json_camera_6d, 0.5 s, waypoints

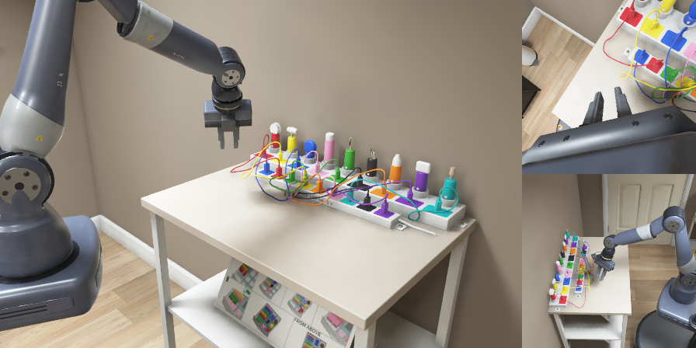R -81 -79 1119, -3 67 74, 100 -5 8, 23. Base. Camera 481, 0 -93 -37
{"arm": {"position": [-0.081, -0.079, 1.119], "rotation": [-0.089, -0.739, 0.668, 0.996, -0.047, 0.080], "gripper": 0.023}, "base": [0.000, 0.000, 0.000]}

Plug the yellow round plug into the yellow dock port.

{"arm": {"position": [-0.150, -0.047, 1.064], "rotation": [-0.089, -0.785, 0.613, 0.995, -0.047, 0.084], "gripper": 0.023}, "base": [0.000, 0.000, 0.000]}
